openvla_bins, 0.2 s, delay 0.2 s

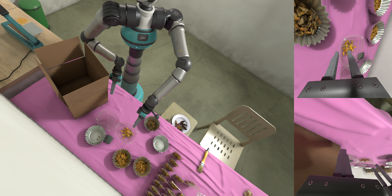R -255 -39 1074, -30 90 33, 95 29 8, 0. L -77 175 989, -49 70 52, -26 45 -85, 28. Camera 1013, 22 -47 -86

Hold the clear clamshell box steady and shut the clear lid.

128 128 128 128 128 128 11 128 128 128 127 133 131 88
